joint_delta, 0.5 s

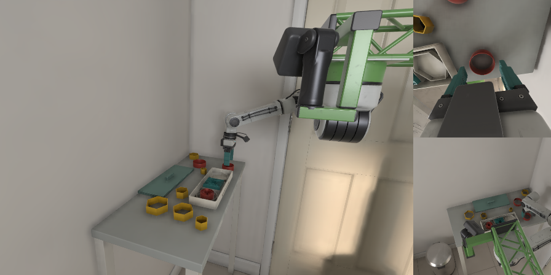R joints 88 96 -108 110 90 -71 20, 704 -356 52, 0 1 -100, -1 -100 -1, 76. Torso joints 352. Camera 509 640 434, 30 -92 -25, -95 -32 4

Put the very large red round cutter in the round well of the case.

R497484488495481506504500
